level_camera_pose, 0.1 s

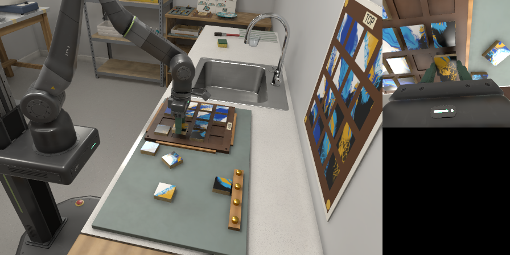R -13 576 817, -1 100 0, -20 0 -98, 51. Base. Camera 642, 3 58 82, 100 -5 0
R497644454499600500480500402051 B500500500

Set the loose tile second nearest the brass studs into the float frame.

R497646454499600500480500402040
